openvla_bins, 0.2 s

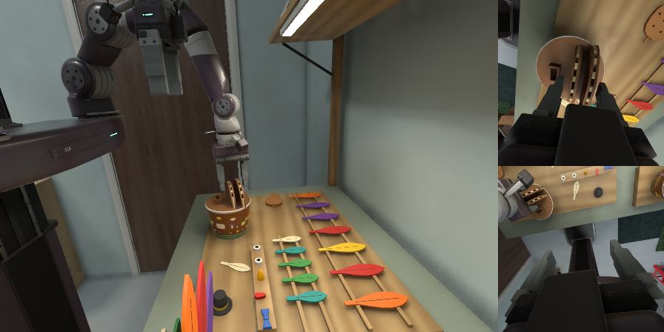R -152 -145 441, 6 95 29, 5 29 -96, 94. L -45 53 694, 7 95 29, 97 -14 22, 56. Base. Camera 413, -6 -95 -30

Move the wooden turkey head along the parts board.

128 128 128 128 128 128 255 127 109 123 129 133 130 152 128 128 128
